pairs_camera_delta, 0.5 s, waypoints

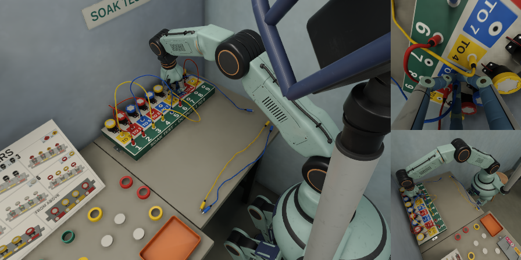R -79 -171 1108, 14 54 83, -77 -47 44, 4, tips 0 -8 145, 9 4 145, -11 8 146. Base. Camera 781, -3 -65 -76

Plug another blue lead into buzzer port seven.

position x=+1 y=-1 z=+0 rotation rx=+0.0 ry=+0.0 rz=+0.0 grip=+18 thumb thumb_x=+0 thumb_y=-13 thumb_z=-1 index index_x=+8 index_y=+5 index_z=-1 middle middle_x=-8 middle_y=+4 middle_z=-1 | base forward=+0 left=+0 turn_left=+0.0
